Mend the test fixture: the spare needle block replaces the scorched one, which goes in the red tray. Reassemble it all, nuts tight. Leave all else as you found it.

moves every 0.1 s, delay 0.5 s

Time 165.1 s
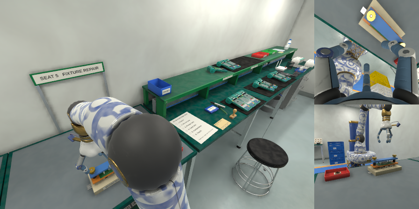C533 R440634336500600501574500568080t500452647i541524647m458524647e493545280

hold
hold
hold
hold
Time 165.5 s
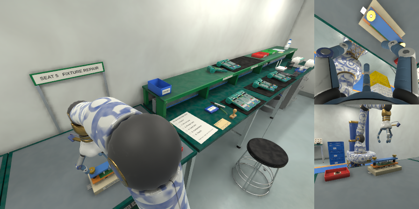C533 R440634336500600500574500568080t500452647i541524647m458524647e493545280

done
